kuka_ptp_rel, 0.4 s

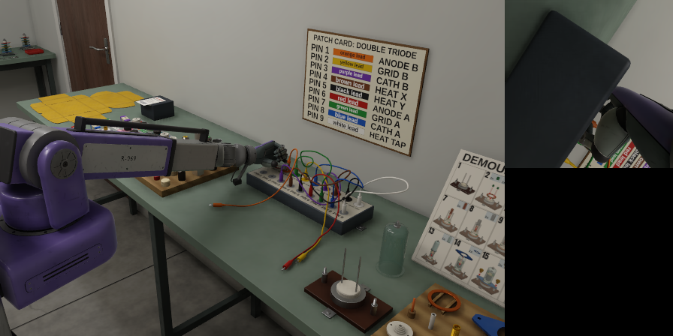R joints -8 69 189 -102 -36 25, 850 -48 68, 40 -90 -18, 91 42 -6, 0, tips 18 38 104, 20 59 104, 7 33 74, -8 29 67, -17 31 60. Torso joints 714. Base. Camera -299 -803 708, 70 56 -43, 63 -78 1

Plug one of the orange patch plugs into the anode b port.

PTP_REL {A1 -0.10, A2 -0.15, A3 -1.3, A4 0.95, A5 0.27, A6 0.18}
GRIP(0.5)
SET_thumb({thumb_x 2.5, thumb_y 10.0, thumb_z -10.0})
SET_index({index_x 2.5, index_y -9.4, index_z -8.4})
SET_middle({middle_x 0.0, middle_y -0.2, middle_z -4.3})
SET_ring({ring_x 0.5, ring_y 0.1, ring_z -3.1})
SET_little({little_x -0.1, little_y -0.4, little_z -3.3})
